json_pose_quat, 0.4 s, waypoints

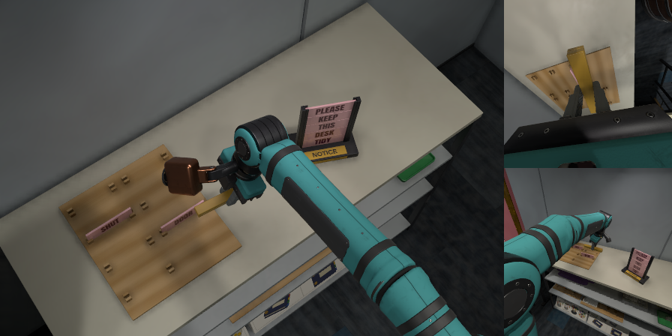R 718 -57 972, 17 23 -96, -95 28 -10, 20. Camera 281 356 2244, 31 -35 -89, -71 -70 2
{"arm": {"position": [0.718, -0.057, 0.972], "rotation": [0.140, -0.597, 0.789, 0.043], "gripper": 0.020}}

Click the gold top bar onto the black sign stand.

{"arm": {"position": [0.709, -0.228, 1.052], "rotation": [0.153, -0.516, 0.843, 0.007], "gripper": 0.000}}
